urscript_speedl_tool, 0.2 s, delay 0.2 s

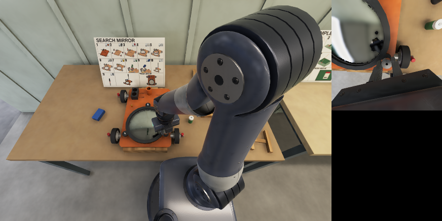R 0 617 281, 0 100 0, 94 0 34, 26. Base. Head 0 57. Camera 716, 0 84 54, 100 0 0

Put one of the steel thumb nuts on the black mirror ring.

speedl(in_tool([0.000, 0.000, 0.000, 0.00, 0.00, 0.00]), a=5)
rq_move(231)
set_base([0.000, 0.000, 0.00])
set_head([0.00, 0.00])
